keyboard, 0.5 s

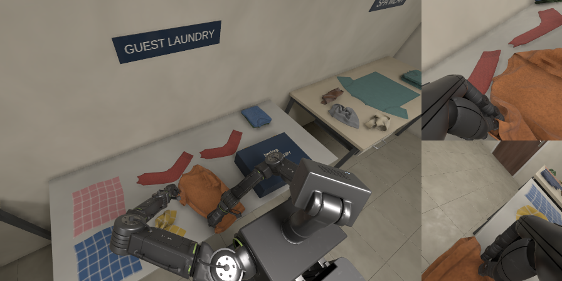R 73 1076 305, 0 100 0, -78 0 -63, 0, tips 13 31 105, 18 43 106, 3 43 107, -11 38 102, -23 40 91. L -138 1034 458, 35 94 5, 16 0 -99, 0, tips 9 -40 103, 18 -41 105, 2 -43 107, -11 -38 103, -24 -40 92. Base. Camera 1116, 4 77 64, 100 -5 0

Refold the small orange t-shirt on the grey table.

R> d15 r13 w15 k3 j4 L> d34 r24 w31 k2 q6 j8
